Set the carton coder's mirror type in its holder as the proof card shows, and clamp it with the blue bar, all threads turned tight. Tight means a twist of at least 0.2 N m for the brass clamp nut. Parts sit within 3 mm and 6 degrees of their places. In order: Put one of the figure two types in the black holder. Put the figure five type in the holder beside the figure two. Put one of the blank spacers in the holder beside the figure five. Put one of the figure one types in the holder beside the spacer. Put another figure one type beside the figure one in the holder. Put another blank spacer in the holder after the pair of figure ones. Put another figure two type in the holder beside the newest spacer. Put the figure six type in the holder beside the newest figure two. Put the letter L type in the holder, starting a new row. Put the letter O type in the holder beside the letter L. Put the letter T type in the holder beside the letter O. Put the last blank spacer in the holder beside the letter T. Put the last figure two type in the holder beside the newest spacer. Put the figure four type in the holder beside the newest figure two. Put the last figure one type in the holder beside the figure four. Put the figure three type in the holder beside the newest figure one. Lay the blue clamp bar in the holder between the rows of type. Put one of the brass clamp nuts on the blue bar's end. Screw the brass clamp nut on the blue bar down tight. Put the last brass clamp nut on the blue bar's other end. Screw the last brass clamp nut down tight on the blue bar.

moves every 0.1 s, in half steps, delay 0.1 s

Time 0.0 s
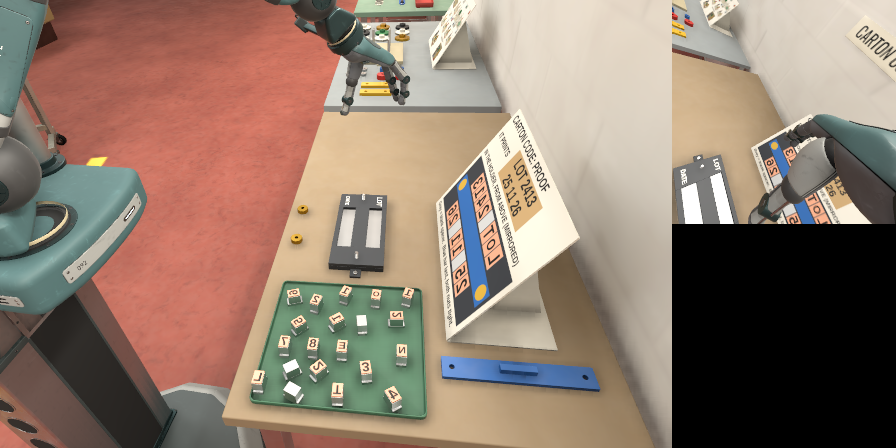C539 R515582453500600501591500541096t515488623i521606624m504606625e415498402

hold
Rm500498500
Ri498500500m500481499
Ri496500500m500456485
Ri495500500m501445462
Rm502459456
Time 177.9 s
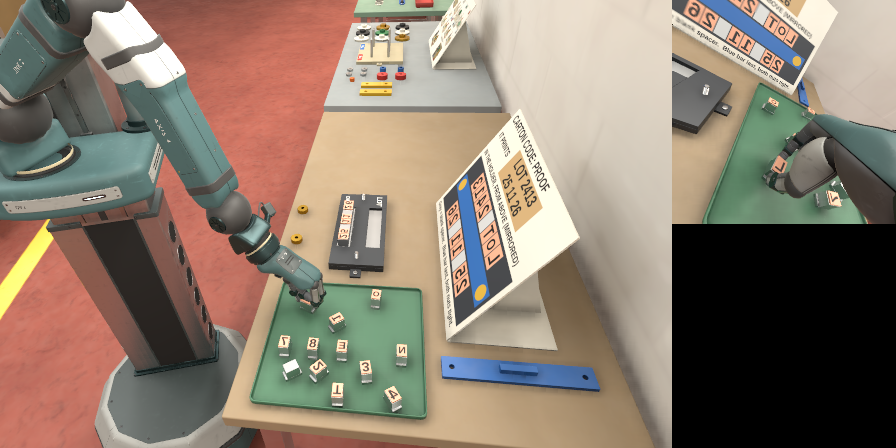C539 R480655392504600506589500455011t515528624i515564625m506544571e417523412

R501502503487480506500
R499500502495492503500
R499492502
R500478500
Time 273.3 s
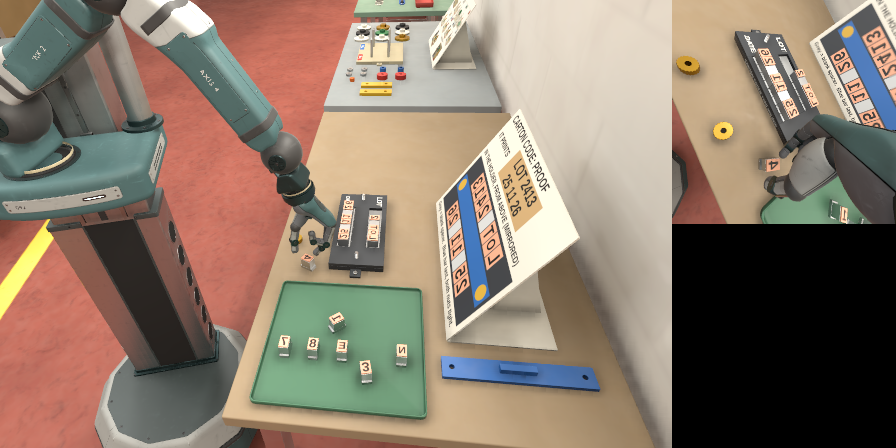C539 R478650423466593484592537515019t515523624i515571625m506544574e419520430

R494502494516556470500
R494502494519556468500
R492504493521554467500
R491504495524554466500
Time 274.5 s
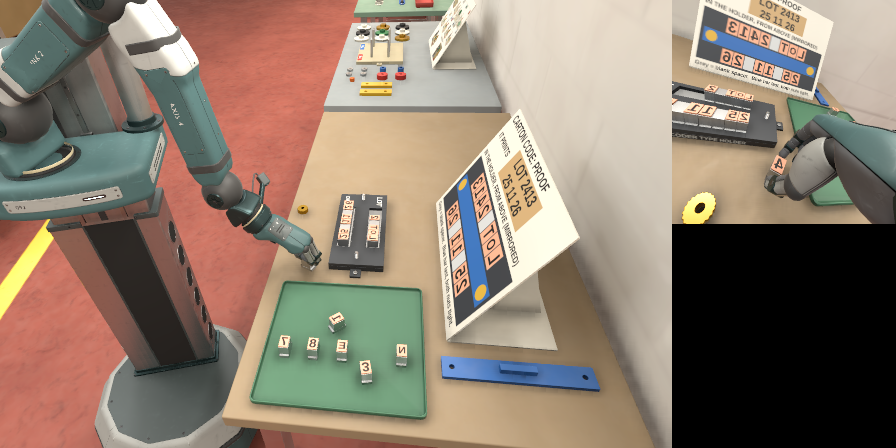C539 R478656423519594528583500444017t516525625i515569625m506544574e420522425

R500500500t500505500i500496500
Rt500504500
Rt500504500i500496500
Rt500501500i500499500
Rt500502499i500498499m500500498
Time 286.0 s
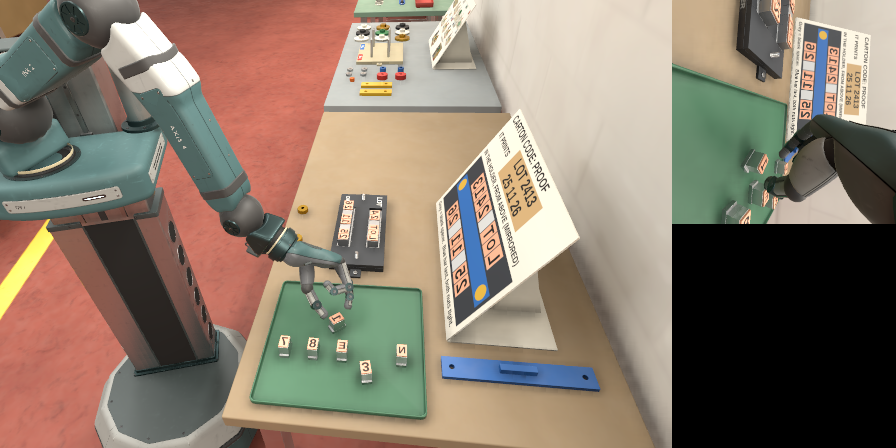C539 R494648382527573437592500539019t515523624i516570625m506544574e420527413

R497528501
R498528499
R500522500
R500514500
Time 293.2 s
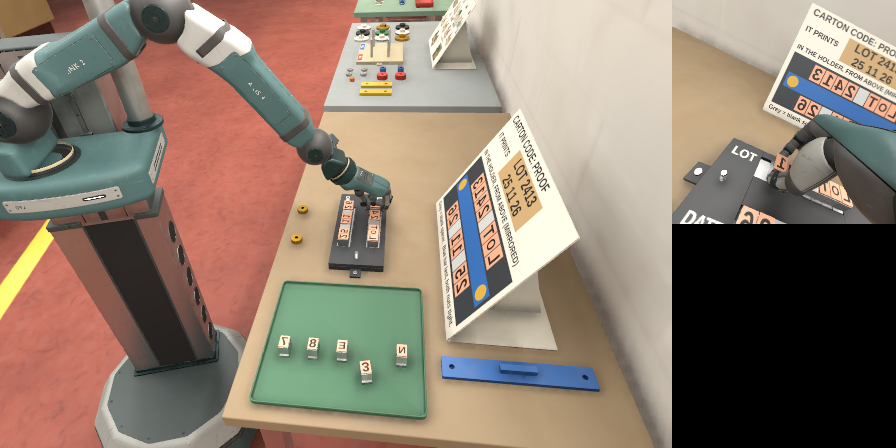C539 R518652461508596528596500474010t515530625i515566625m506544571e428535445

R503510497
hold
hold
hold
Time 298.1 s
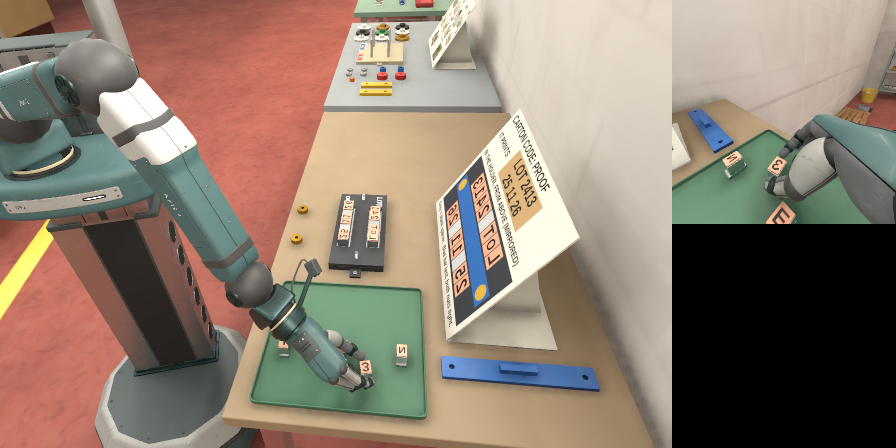C539 R505655354564574519529500404020t515522624i515571625m506543574e420544395

hold
Rt500505500i500496500
hold
Rt500505500
Rt500505500i500496500
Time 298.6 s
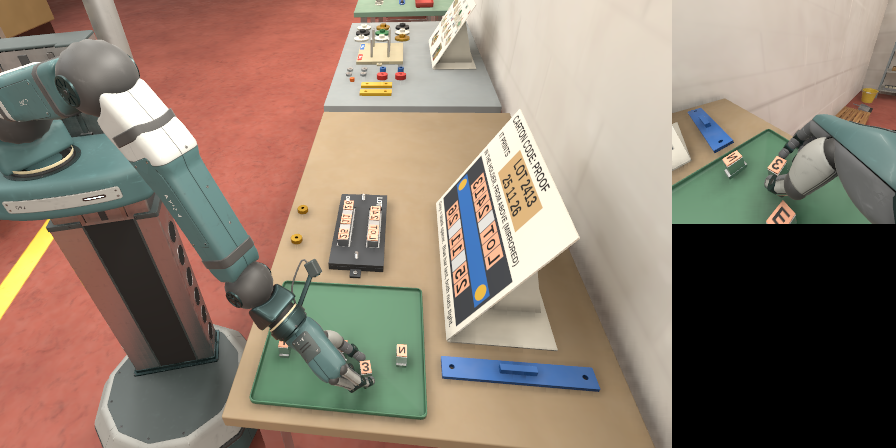C539 R505655354564574519529500404015t516526625i515568625m506543574e420544395

Rt500505500
Ri500496500
Rt500502499i500498499
Rm500500498
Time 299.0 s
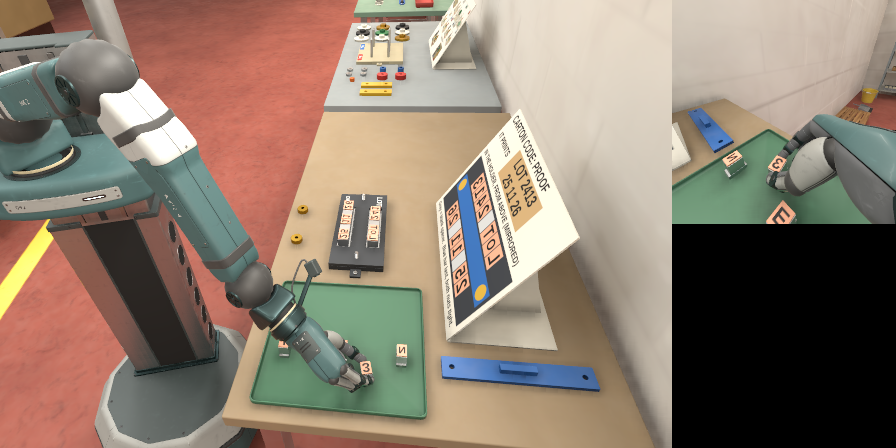C539 R505655354564574519529500404011t516529625i515566626m506543574e420544395

hold
Ri500498500m500500497
hold
hold
R500500500499498504500
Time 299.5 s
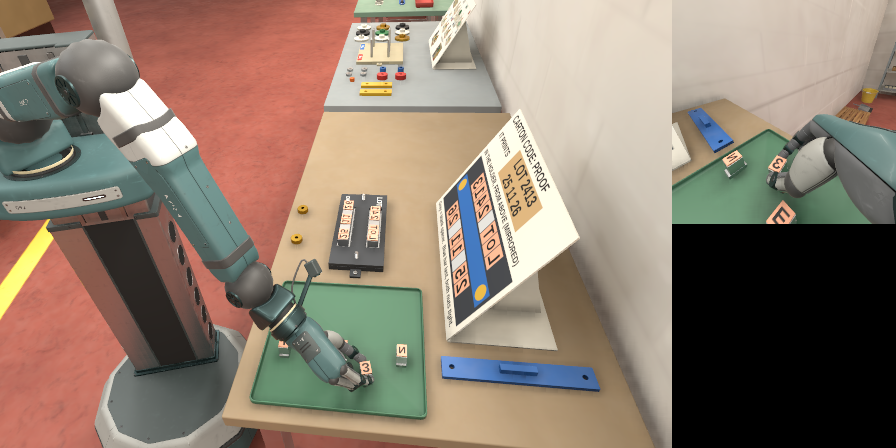C539 R505655354564574519529500404011t515529624i515566625m506544571e420544395

R501502498497494509500
R503500499494488517500
R504500499490482524500
R506498500487476532500
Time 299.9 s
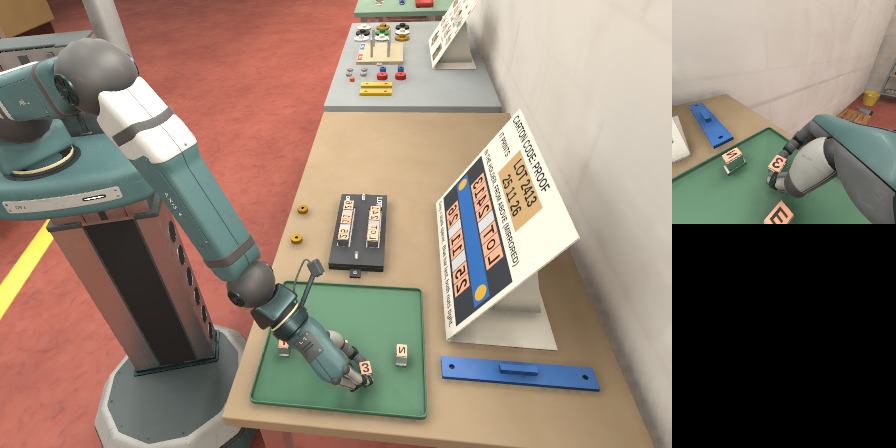C539 R505655354559578520533500406011t516529624i515566625m506544571e420543396

R506498500484470535500
R508498501482466534500
R506498502479462533500
R506500502478460529500
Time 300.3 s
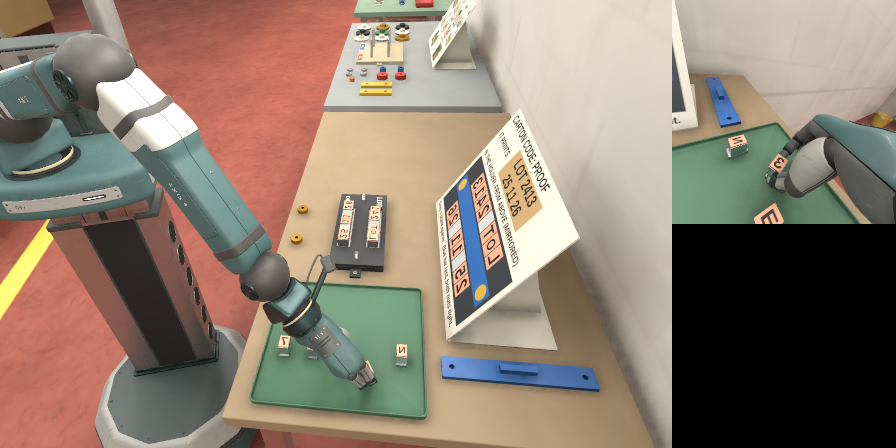C539 R506655354535591520551500414011t516529624i515566625m506544571e420543396

R506500502479460527500
R506500502477458524500
R505500504477460520500
R503500503485474512500
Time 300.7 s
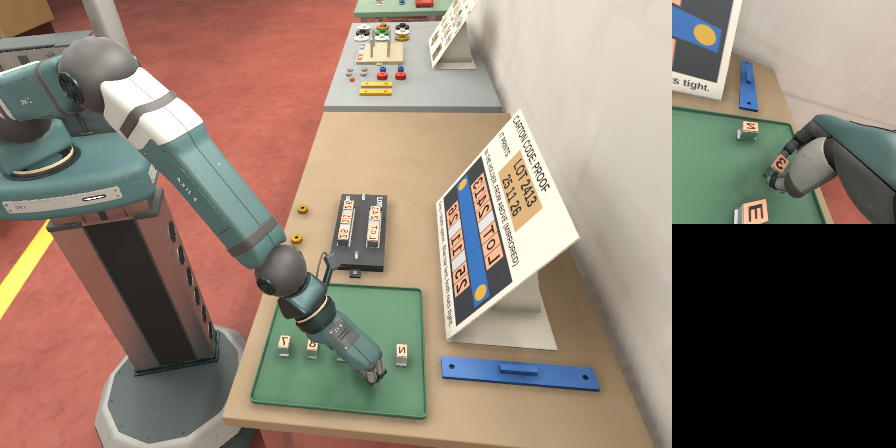C539 R506656354511599512574500433011t516529624i515566625m506544571e421544397

hold
R500490500
R500476500500500500500
R501454503
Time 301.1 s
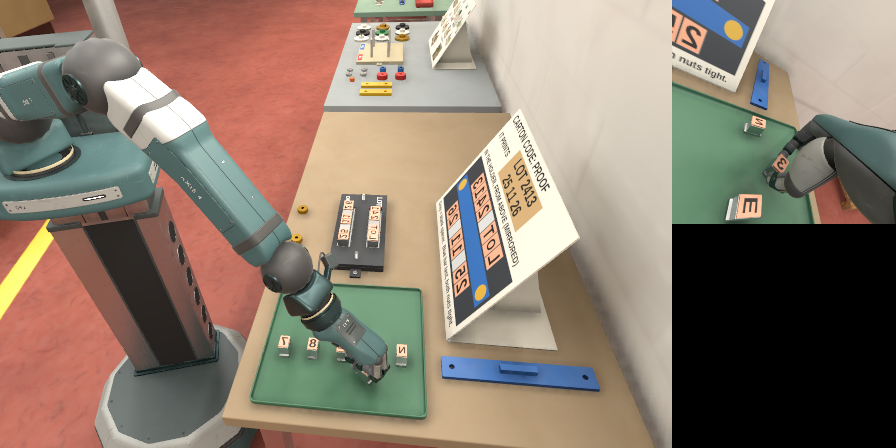C539 R506655354504600506581500442011t516529624i515566625m506544571e421544397

R501442511500498500500
R504448539500494500500
R508466572500490500500
R512482605502486501500
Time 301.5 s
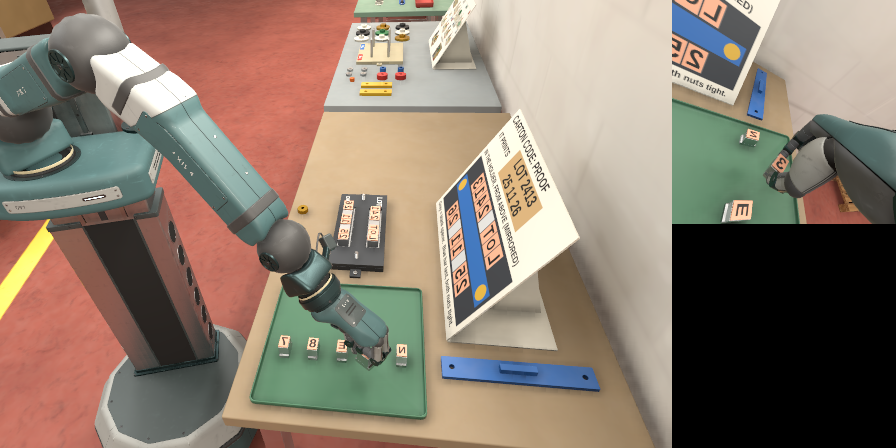C539 R506645357504600506583500444011t516529624i515566625m506543571e419536400

R515494627502482501500
R516498636500480500500
R517498638501478498500
R517498640502478501500
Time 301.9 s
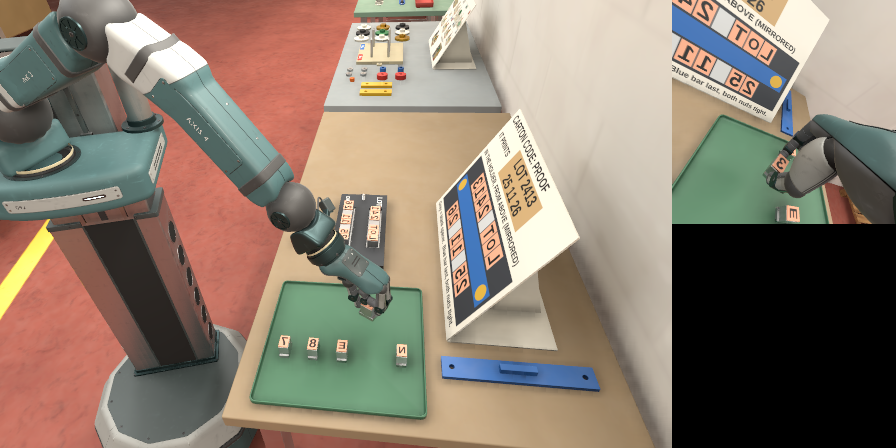C539 R509643381504600507589500454011t516529624i515566625m506543571e421530410

R517498640502478501500
R517500640502478501500
R517500640503478499500
R516498642503478499500
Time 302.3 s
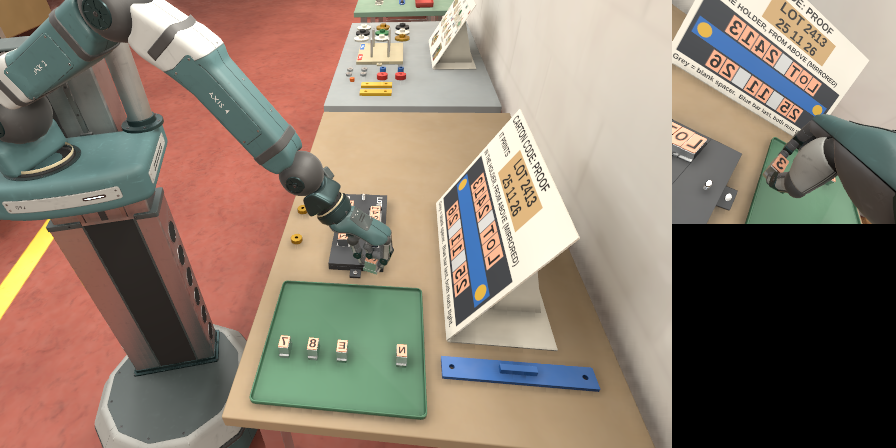C539 R513643409503600508595500469011t516529624i515566625m506543571e423527423

R516498642502478501500
R517498640502478501500
R515500640502478501500
R516498638503478499500
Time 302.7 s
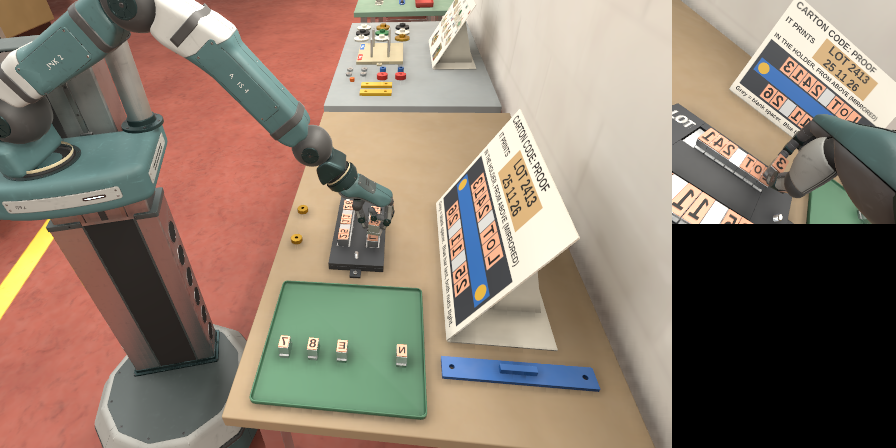C539 R516643437501600509599500484011t516529624i515566625m506543571e425528435

R514500631503480499500
R510508602503484499500
R507520570500490500500
R501532534
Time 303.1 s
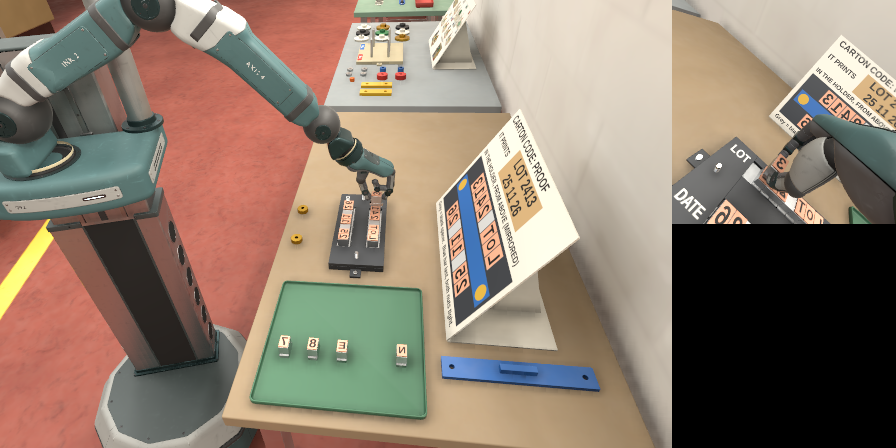C539 R519643463500599510600500498011t516529624i515566625m506543571e426531446

R501534511
R498526499
R499514497501500498500
hold
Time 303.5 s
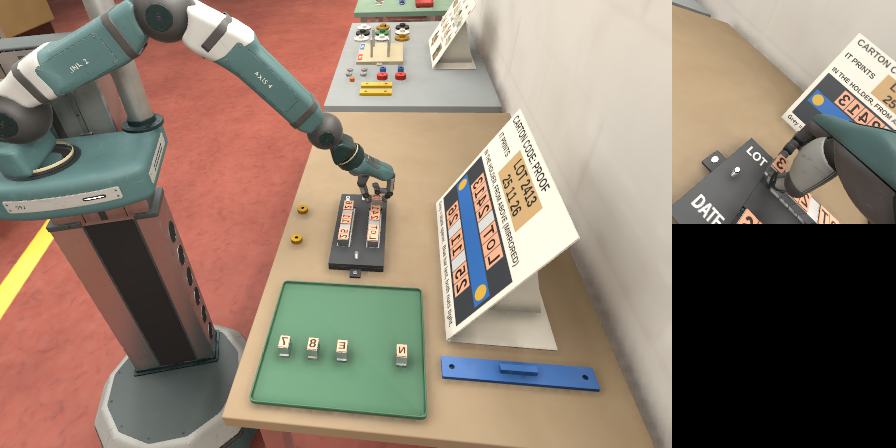C539 R519650467500599510600500500011t516529624i515566625m506543571e428536448

hold
hold
R497498501498498499500
R496500501496494499500
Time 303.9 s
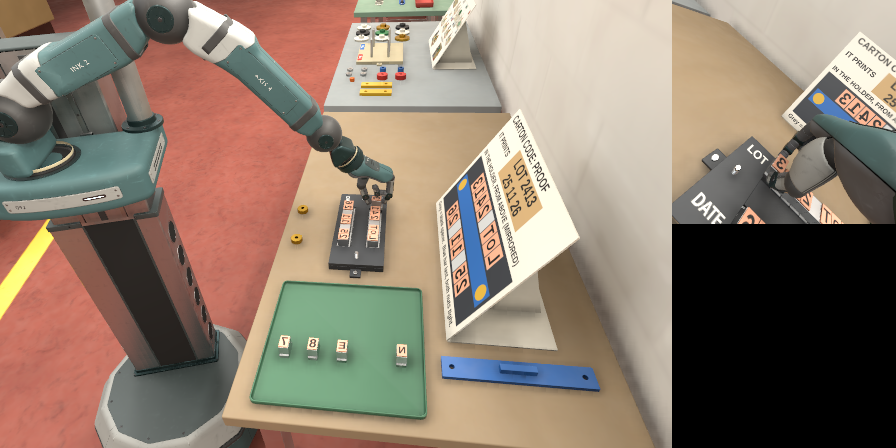C539 R519650466500599510600500500011t516529624i515566625m506543571e428536448

R497504497
R497508495
R499512496
R501512498
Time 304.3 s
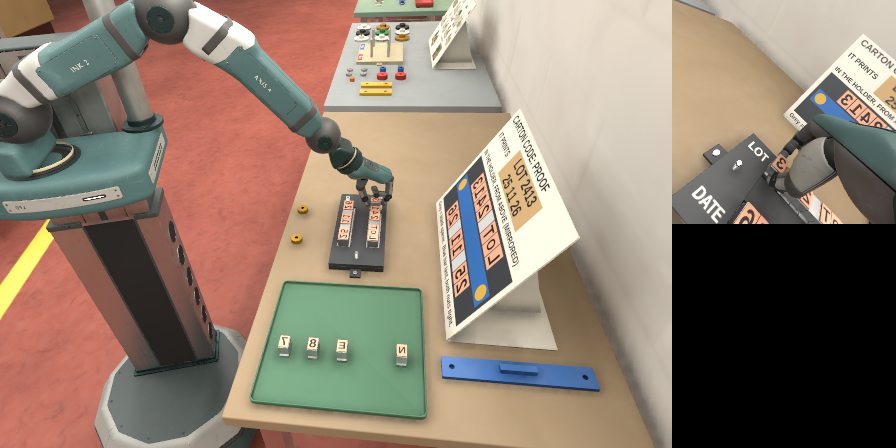C539 R518652466501600509600499503011t516529624i515566625m506543571e428536448

R501510498
R500508500
hold
R500502500
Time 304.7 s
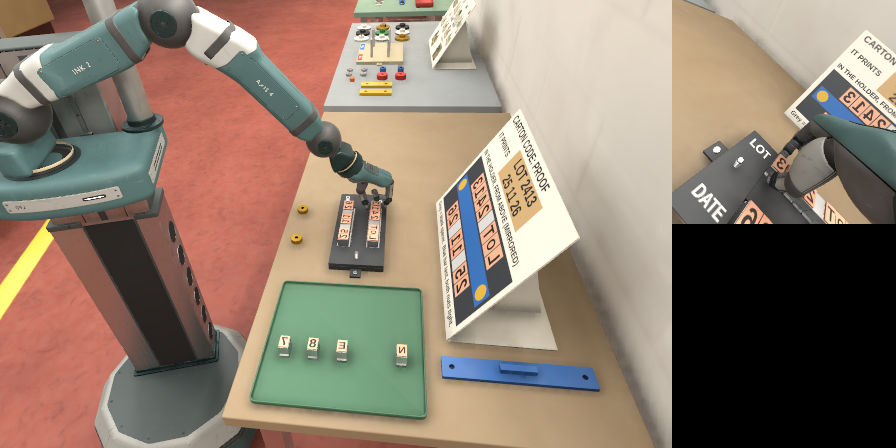C539 R519654466501600509600499503011t515529624i515566625m506543571e429538448

hold
hold
Rt500501500i500499500
Rt500501500i500501500
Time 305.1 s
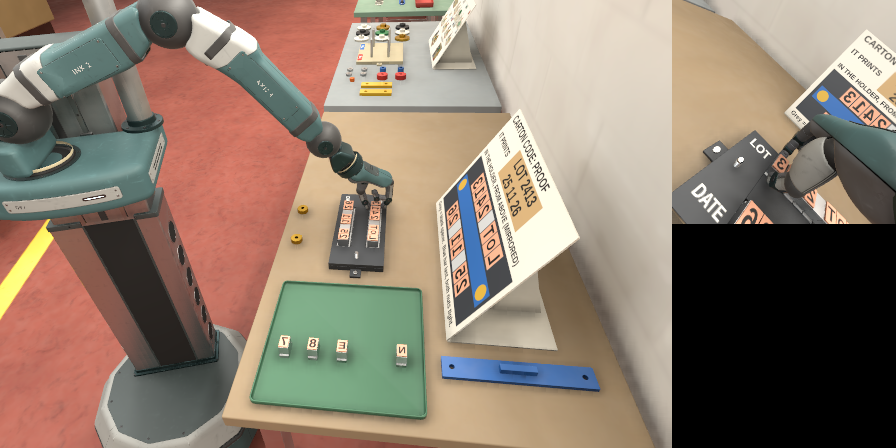C539 R519654466501600509600499503011t515529624i515566625m506543571e429538448

Rt500498500i500502500
Rt500496500i500504500
hold
Ri500502500m500500501
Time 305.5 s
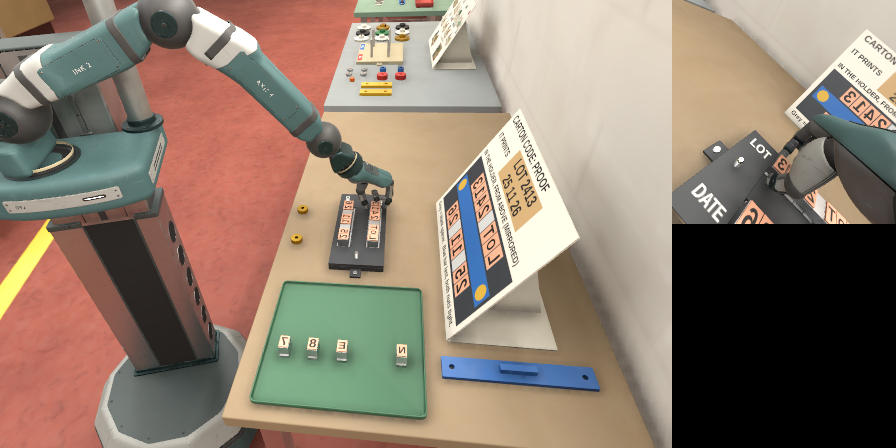C539 R519654466501600509600499503015t515526624i515569625m506543571e429538448

Rm500500502
Rt500499500
R501492503m500500502
R502480507m500500502
R491468501
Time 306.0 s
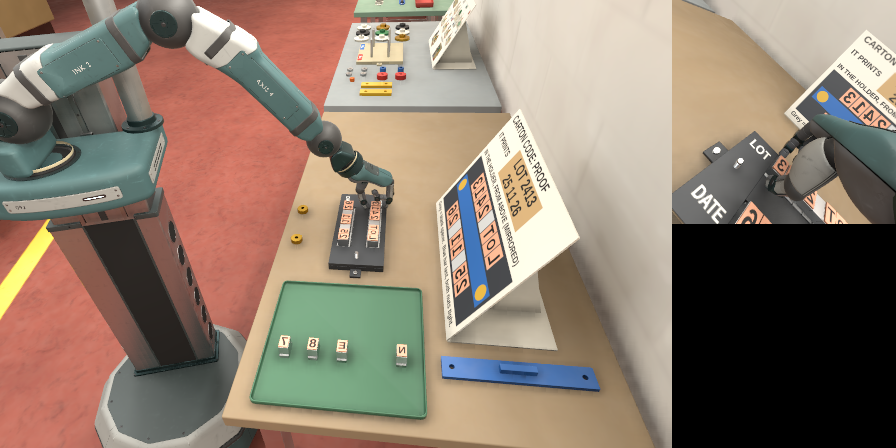C539 R519653466501600509600499503017t515524624i515570625m506543573e429538448

R475460487500502500500
R452462459500504500500
R429476428497510501500
R415488407497512501500
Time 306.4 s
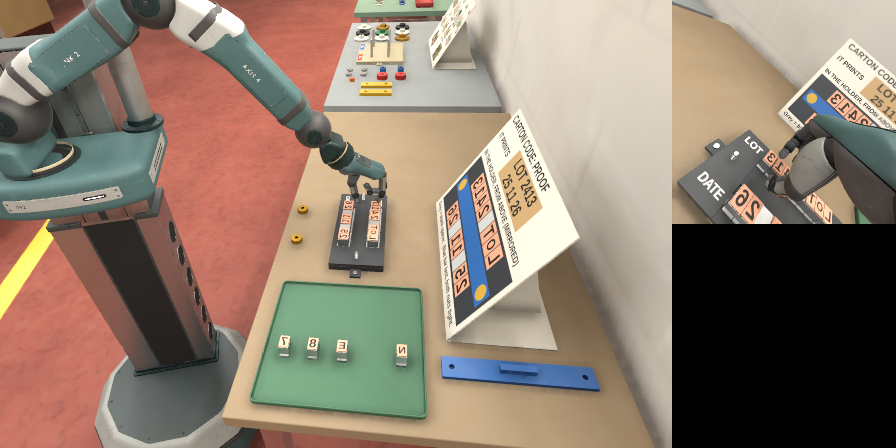C539 R512646461501600508600499501018t515524624i515570625m506543574e425530447

R409492400497514501500
R407492398497516501500
R408492396497518501500
R408492396499520502500
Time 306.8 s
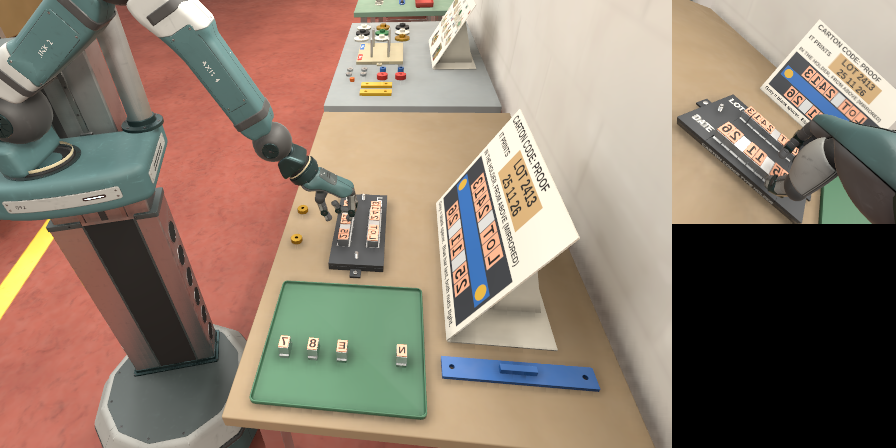C539 R494644441502600507599499490018t515524624i515570625m506543574e418518438

R409494394499522502500
R409494394497522501500
R409492394497524501500
R409492394497526503500
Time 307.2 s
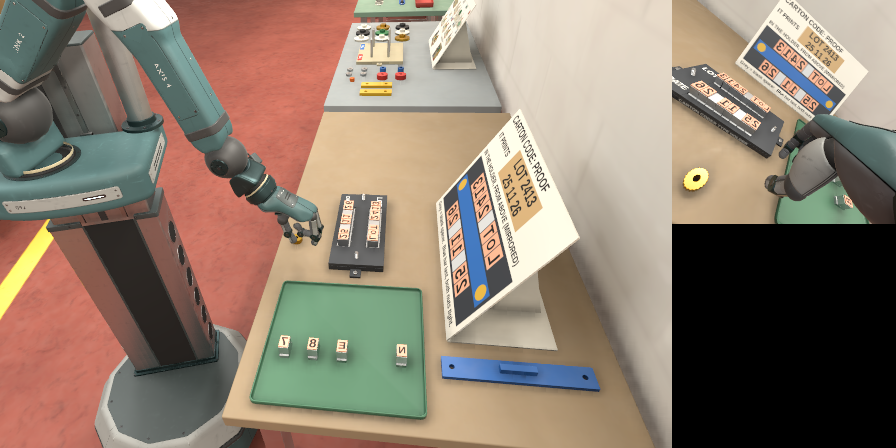C539 R475642421503600506597499475018t515524624i515570625m506543574e410511429

R407492393497526503500
R407492393497528503500
R407492391497530501500
R405494391497532501500
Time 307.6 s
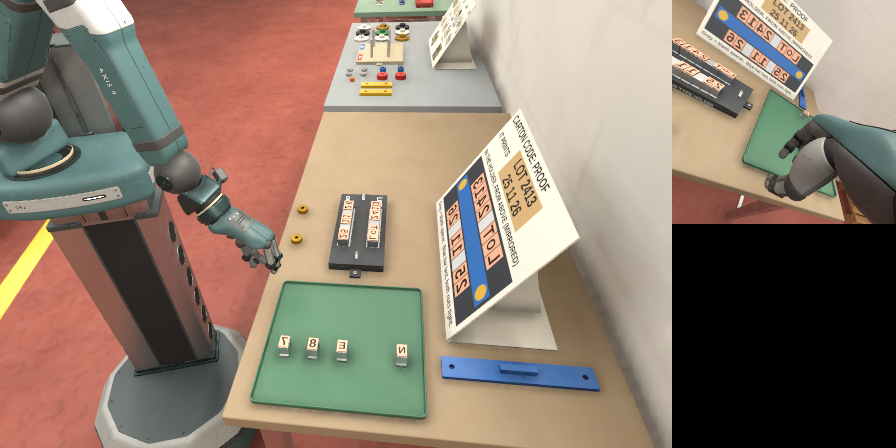C539 R457640400503600504590499457018t515524624i515570625m506543574e402505419

R405492391497534501500
R404492390499534504500
R404492390499534504500
R404492390497534503500
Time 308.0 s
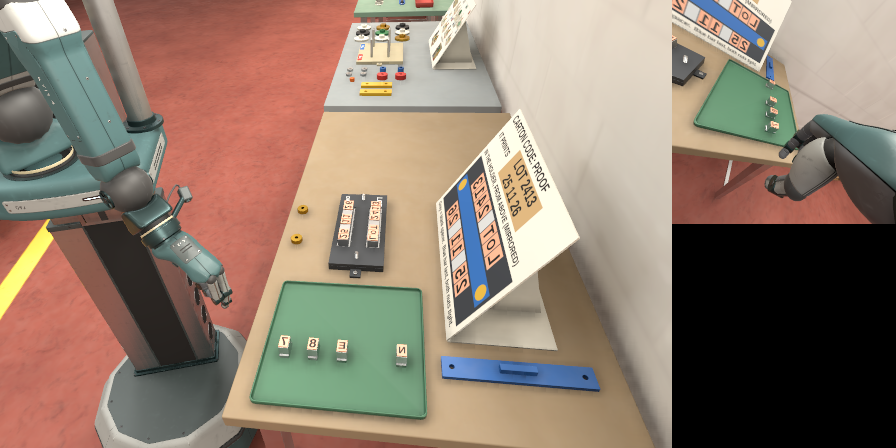C539 R438639379503600503577500437018t515524624i515570625m506543574e393502409

R404492390497536501500
R404492390497536501500
R402492390499534504500
R401492391499534504500
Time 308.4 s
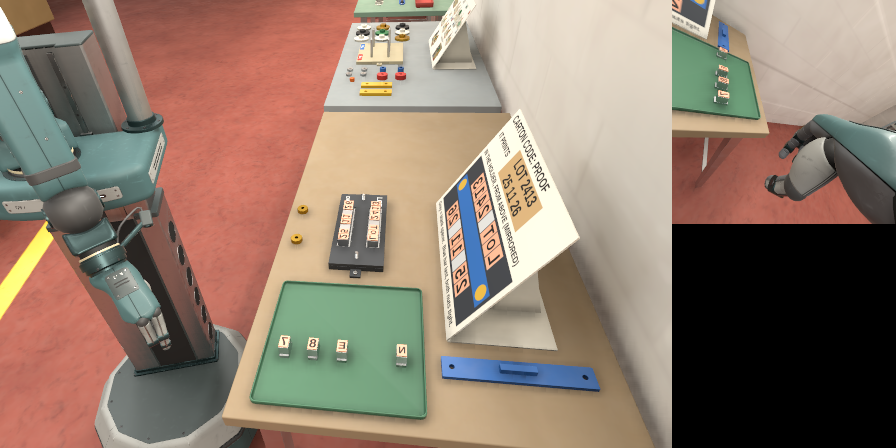C539 R420637359503600501560500420018t515524624i515570625m506543574e383501401

R401492391499532504500
R404494397497530503500
R408492402497528503500
R423494420499522502500
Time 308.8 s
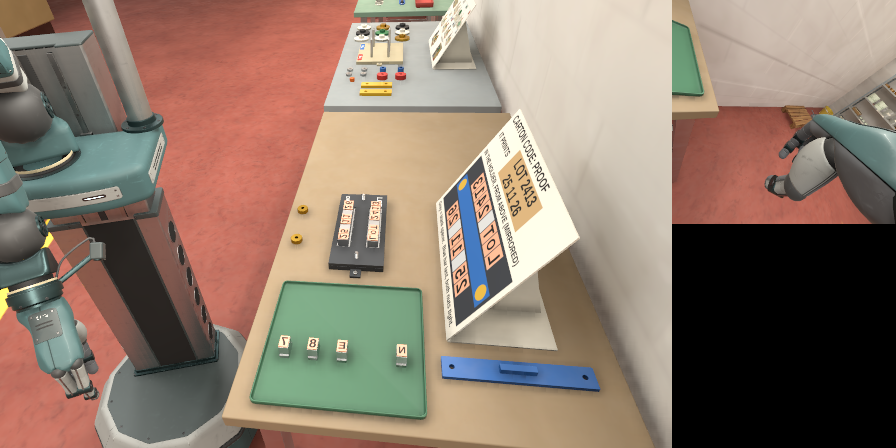C539 R402635338501600501541500409018t515524624i515570625m506543574e373501394

R447496444499514502500
R469498467499508502500
R482498484
R490500491
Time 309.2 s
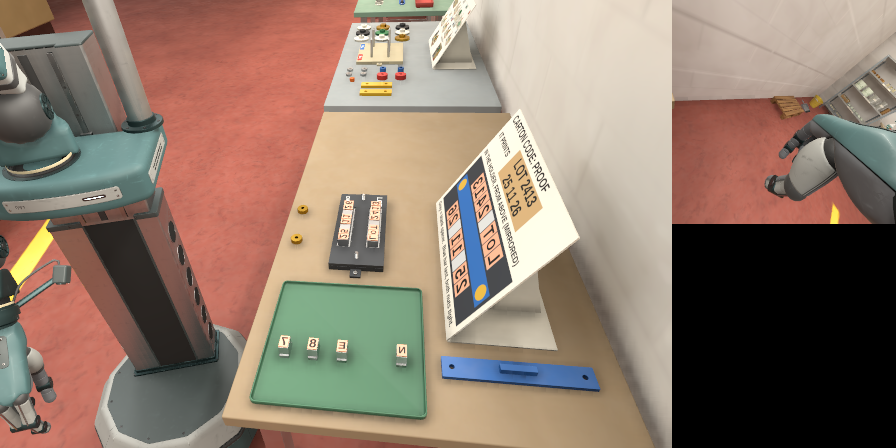C539 R393635328500600501532501405018t515524624i515570625m506543574e368502390

hold
hold
hold
hold
B500500502
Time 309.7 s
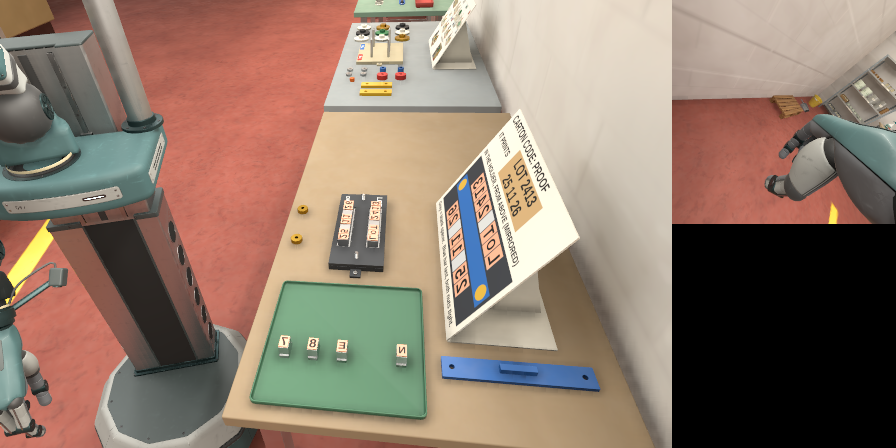C539 R392635328500600500532500405018t515524624i515570625m506543574e367503390

B500500506
B500500514
B500500522
B500500529
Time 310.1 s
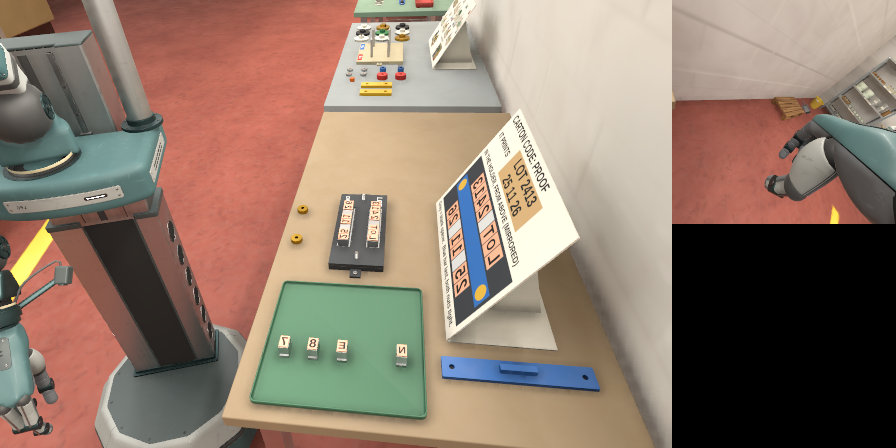C539 R395635329500600500534500406018t515524624i515570625m506543574e368503390

B500500536
B500500543
R501498503 B500500550
B500500555
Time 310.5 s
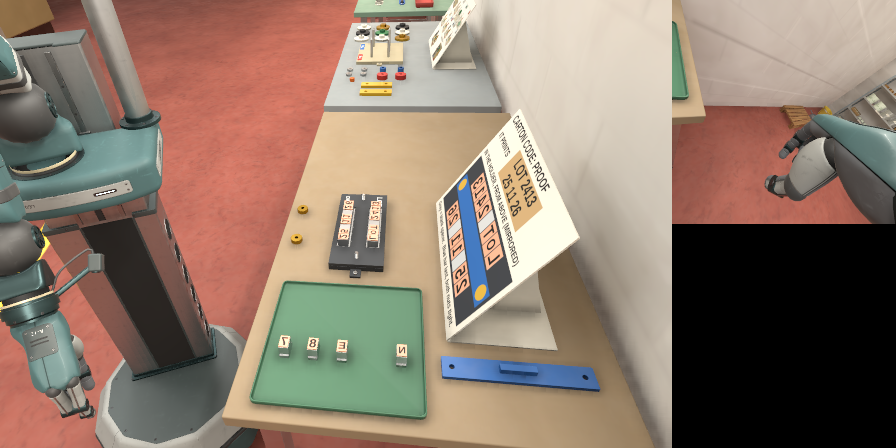C539 R408635335500600500544500410018t515524624i515570625m506543574e374503392

B500500561
B500500566
B500500571
R502500501 B500500576
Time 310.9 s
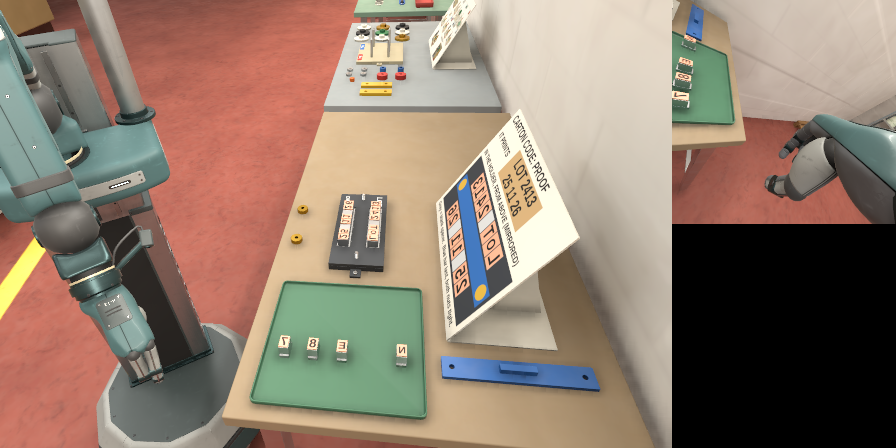C539 R428634347500600500559500420018t515524624i515570625m506543574e384502398

B500500580
B500500582
B500500585
B500500587
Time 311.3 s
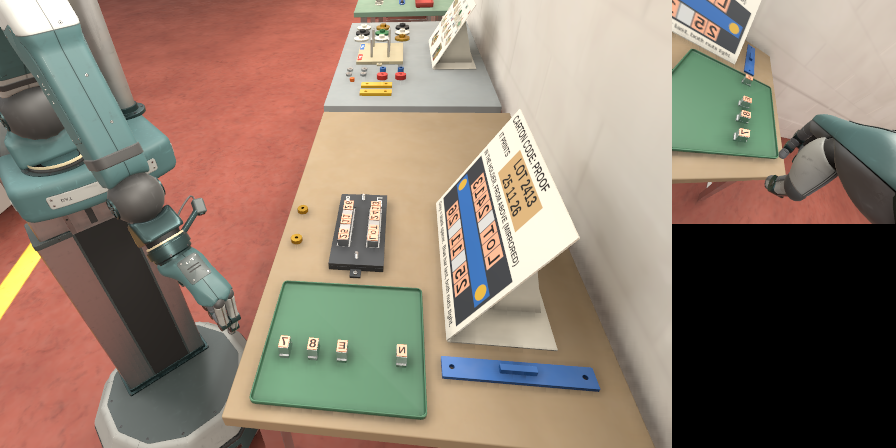C539 R451635368500600500576500435018t515524624i515570625m506543574e396502407

B500500588
B500500589
B500500589
B500500588
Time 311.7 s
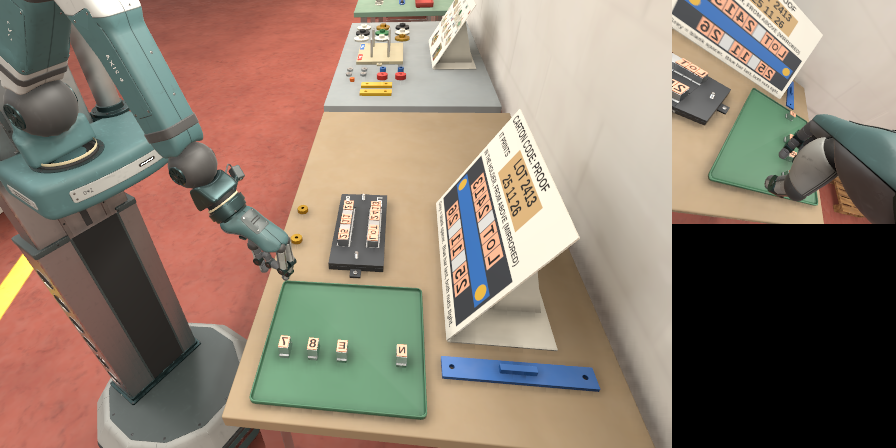C539 R468635397500600500590501457018t515524624i515570625m506543574e405502420

B500500587
B500500585
B500500583
B500500579
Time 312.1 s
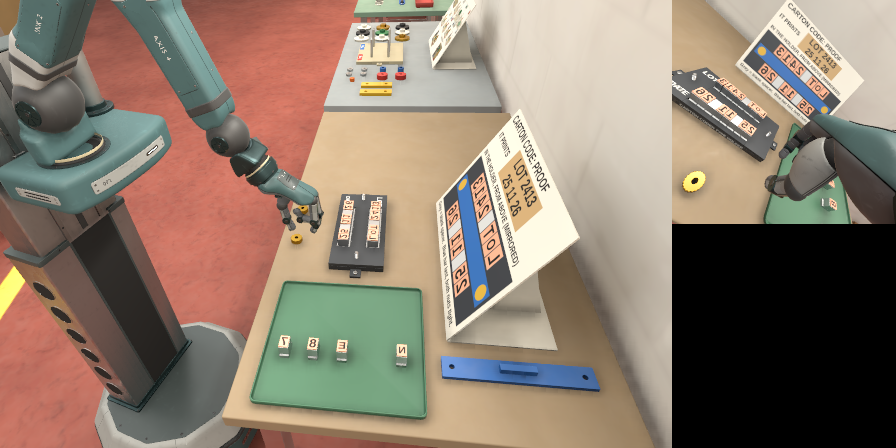C539 R478635428500600500598500480018t515524624i515570625m506543574e412502436

B500500575
B500500570
B500500566
R500500500 B500500561
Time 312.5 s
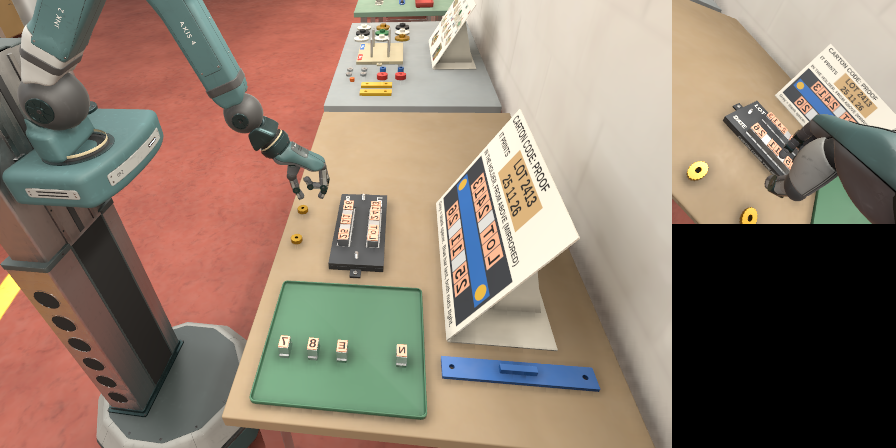C539 R481635456500600500600500501018t515524624i515570625m506543574e414502450

B500500555
B500500549
R501500498 B500500542
B500500535
